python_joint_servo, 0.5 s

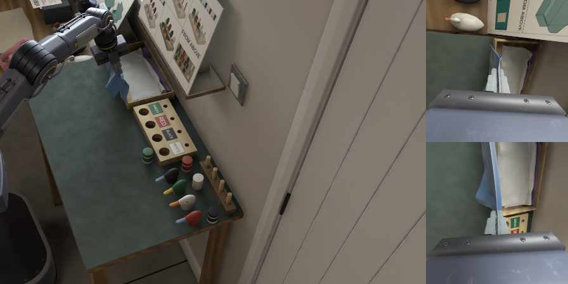R joints -25 53 6 60 -33 68 -45, 610 9 141, 24 -3 -97, 97 -10 24, 2. L joints -5 41 6 69 -28 61 -78, 625 181 143, 24 -2 -97, 97 -10 24, 2. Torso joints 446. Base. Camera 93 -1202 1362, 40 50 -76, 85 -52 11
right.servo_j([-0.432, 0.932, 0.103, 1.048, -0.572, 1.181, -0.794])
right.gripper.move(0.002)
left.servo_j([-0.085, 0.713, 0.100, 1.210, -0.486, 1.067, -1.356])
left.gripper.move(0.002)
torso.move(0.446)
base.move(0.000, 0.000, 0.000)

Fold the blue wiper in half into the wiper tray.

right.servo_j([-0.445, 0.988, 0.017, 1.077, -0.702, 0.936, -0.710])
right.gripper.move(0.001)
left.servo_j([-0.073, 0.782, 0.072, 1.225, -0.551, 0.781, -1.306])
left.gripper.move(0.000)
